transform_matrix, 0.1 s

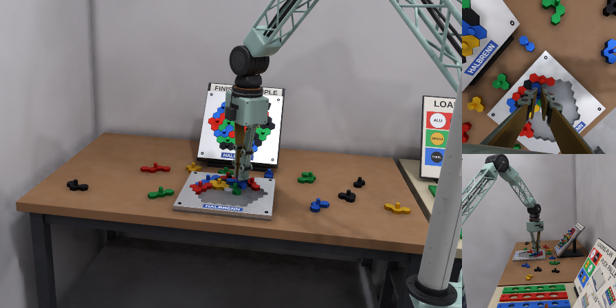R 557 611 59, 0 0 -100, -83 -56 0, 11. Base. Camera -824 518 609, 94 9 -34, 11 -99 5
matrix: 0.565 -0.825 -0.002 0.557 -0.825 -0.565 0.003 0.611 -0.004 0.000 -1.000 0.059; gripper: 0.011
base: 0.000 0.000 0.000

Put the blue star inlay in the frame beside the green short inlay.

matrix: 0.565 -0.825 -0.002 0.557 -0.825 -0.565 0.004 0.611 -0.004 -0.001 -1.000 0.054; gripper: 0.000
